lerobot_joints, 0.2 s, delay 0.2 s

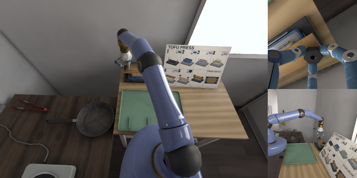R joints -17 66 11 42 -11 73 -2, 656 231 112, 0 -1 -100, 89 46 0, 28, tips 0 -21 146, 20 12 146, -20 12 146. Torso joints 579. Base. Camera 11 153 772, 56 2 -83, 3 -100 0
{"j1.pos": -17.3, "j2.pos": 65.8, "j3.pos": 11.4, "j4.pos": 42.1, "j5.pos": -11.1, "j6.pos": 73.0, "j7.pos": -2.0, "grip.pos": 20, "thumb_x.pos": 0.0, "thumb_y.pos": -20.8, "thumb_z.pos": 145.9, "index_x.pos": 19.7, "index_y.pos": 11.7, "index_z.pos": 145.9, "middle_x.pos": -19.5, "middle_y.pos": 11.8, "middle_z.pos": 145.6, "t1.pos": 579.3, "forward.pos": 0.0, "left.pos": 0.0, "turn_left.pos": 0.0}

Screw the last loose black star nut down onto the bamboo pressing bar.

{"j1.pos": -20.4, "j2.pos": 65.4, "j3.pos": 2.4, "j4.pos": 42.4, "j5.pos": -2.4, "j6.pos": 72.3, "j7.pos": 48.4, "grip.pos": 9, "thumb_x.pos": 0.0, "thumb_y.pos": -8.5, "thumb_z.pos": 140.8, "index_x.pos": 2.2, "index_y.pos": 5.5, "index_z.pos": 137.9, "middle_x.pos": -3.5, "middle_y.pos": 4.5, "middle_z.pos": 138.3, "t1.pos": 579.2, "forward.pos": 0.1, "left.pos": 0.0, "turn_left.pos": 0.0}
